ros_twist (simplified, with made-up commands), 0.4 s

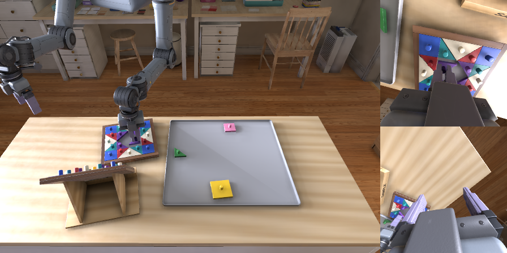R 581 -50 210, 0 0 -100, -16 -99 0, 94. L 430 308 57, 0 0 -100, 64 -77 0, 12. Camera 952 838 788, -64 -34 -69, -45 89 -1

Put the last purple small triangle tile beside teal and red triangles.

right_twist: {linear: {x: 0.000, y: 0.000, z: 0.000}, angular: {x: 0.00, y: 0.00, z: 0.00}}
right_gripper: {position: 0.094}
left_twist: {linear: {x: 0.001, y: 0.007, z: -0.038}, angular: {x: 0.00, y: 0.00, z: 0.00}}
left_gripper: {position: 0.000}
